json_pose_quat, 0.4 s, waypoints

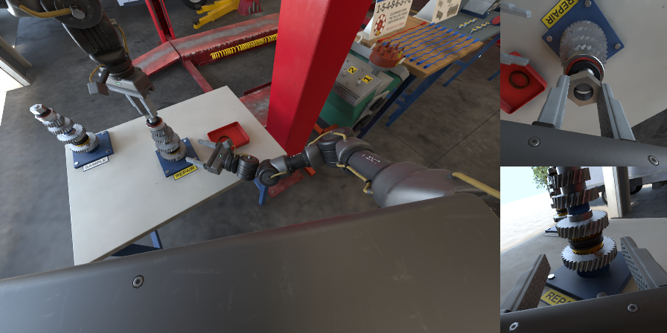R 512 126 100, 50 87 2, 87 -50 0, 79. L 570 229 254, 0 0 -100, 50 86 0, 31. Base. Camera 116 -11 613, 49 -9 -86, -17 -98 0
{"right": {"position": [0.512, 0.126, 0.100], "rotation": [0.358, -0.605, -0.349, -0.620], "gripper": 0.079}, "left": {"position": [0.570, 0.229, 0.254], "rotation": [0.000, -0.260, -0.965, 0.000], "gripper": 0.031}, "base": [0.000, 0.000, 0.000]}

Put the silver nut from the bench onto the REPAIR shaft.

{"right": {"position": [0.511, 0.125, 0.100], "rotation": [0.359, -0.602, -0.349, -0.622]}, "left": {"position": [0.570, 0.229, 0.240], "rotation": [0.002, -0.263, -0.965, -0.001], "gripper": 0.000}, "base": [0.000, 0.000, -0.001]}
